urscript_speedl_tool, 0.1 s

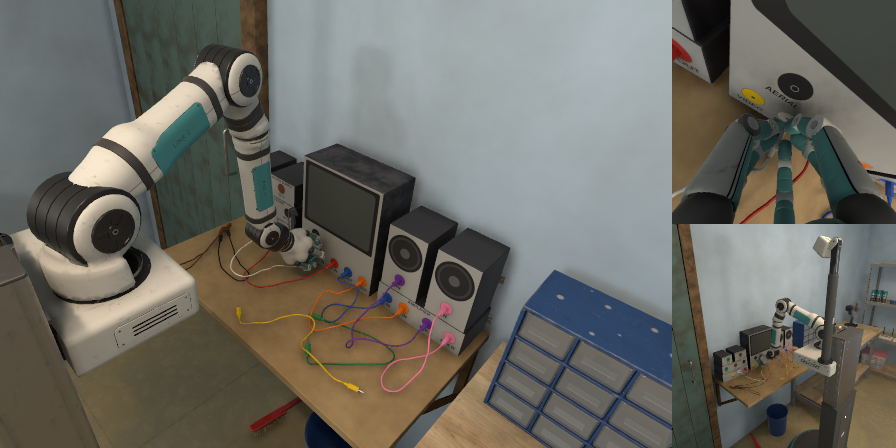R -12 795 1033, 51 67 53, 54 23 -81, 16, tips 0 -16 147, 15 -5 146, 10 13 147, -9 14 147, -15 -6 147. Base. Camera 853, 4 55 83, 100 -7 0

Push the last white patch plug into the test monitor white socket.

speedl(in_tool([0.005, 0.000, 0.008, 0.06, 0.04, -0.05]), a=5)
rq_move(233)
set_thumb([0.000, 0.000, 0.000])
set_index([0.000, 0.000, 0.000])
set_middle([0.000, 0.000, 0.000])
set_ring([-0.007, -0.012, -0.011])
set_little([0.010, 0.000, -0.010])
set_base([0.000, 0.000, 0.00])
